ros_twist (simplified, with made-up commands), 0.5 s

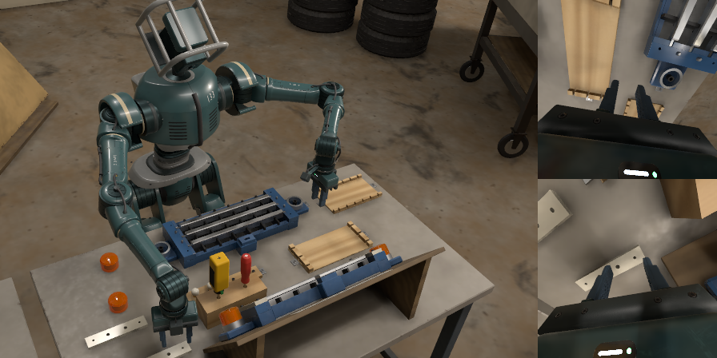R 623 -362 51, 0 1 -100, 40 92 1, 54. L 460 263 132, 0 0 -100, -99 10 0, 30. Base. Camera 1432 -777 1296, -60 51 -61, 60 80 7

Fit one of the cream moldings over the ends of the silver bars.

right_twist: {linear: {x: 0.005, y: 0.015, z: 0.000}, angular: {x: 0.00, y: 0.00, z: -0.71}}
right_gripper: {position: 0.054}
left_twist: {linear: {x: 0.000, y: 0.000, z: 0.000}, angular: {x: 0.00, y: 0.00, z: 0.00}}
left_gripper: {position: 0.030}
cmd_vel: {linear: {x: 0.000, y: 0.000}, angular: {z: 0.000}}
